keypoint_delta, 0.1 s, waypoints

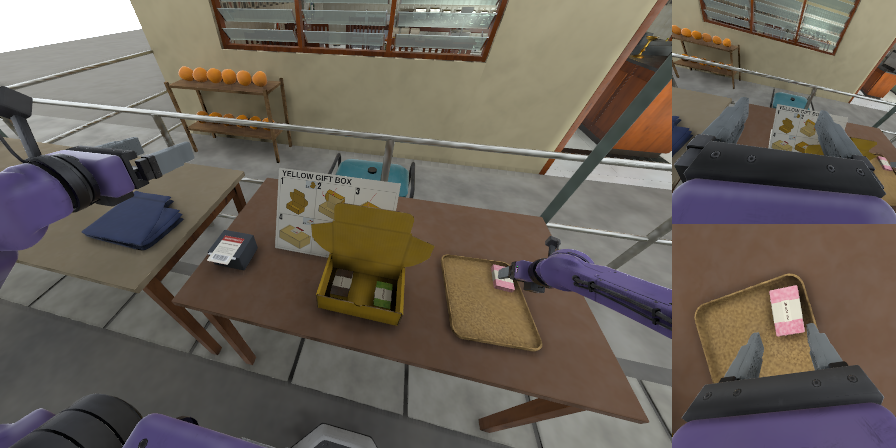R 540 632 407, 15 87 47, 95 1 -31, 62. L -298 199 377, 24 19 95, 97 -4 -24, 94. Base. Camera 726, 0 71 71, 100 0 0

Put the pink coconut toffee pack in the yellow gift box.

R508499502501501500500500500 L499500500 B500500500
